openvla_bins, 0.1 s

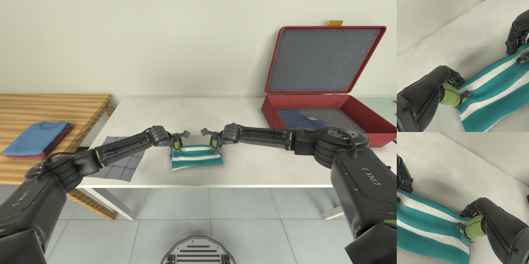R 73 86 741, -21 75 62, 1 -64 77, 7, tips 17 39 123, 20 61 125, 4 62 125, -12 59 122, -28 59 109. L -97 93 732, 20 75 63, -1 64 -77, 10, tips 18 -38 123, 21 -64 126, 4 -63 126, -13 -60 122, -28 -59 109. Base. Head 0 46. Camera 625, 0 -69 -72

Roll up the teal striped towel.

128 123 127 133 129 127 0 128 126 129 128 130 128 128 128 128 128 128 128 128 128 128 127 124 126 131 126 128 0 128 129 128 128 127 128 128 128 128 128 128 128 128 128 128 128 128 128 128 128
